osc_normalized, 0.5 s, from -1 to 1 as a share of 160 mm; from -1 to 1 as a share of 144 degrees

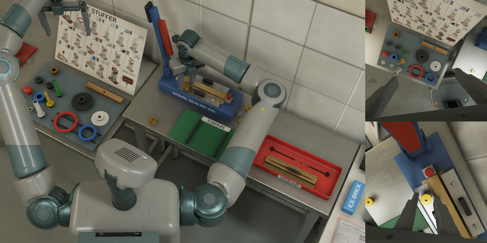R 656 -176 904, 2 4 -100, 39 -92 -3, 33. L 681 231 1192, 0 0 -100, 0 -100 0, 128. Base. Camera -488 -181 2447, 53 1 -85, 0 -100 -2

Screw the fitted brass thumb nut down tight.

[0.000, 0.000, -0.002, 0.009, 0.014, -0.413, 0.75, 0.000, 0.000, 0.000, 0.000, 0.000, 0.000, -1.00, 0.000, 0.000, 0.000]
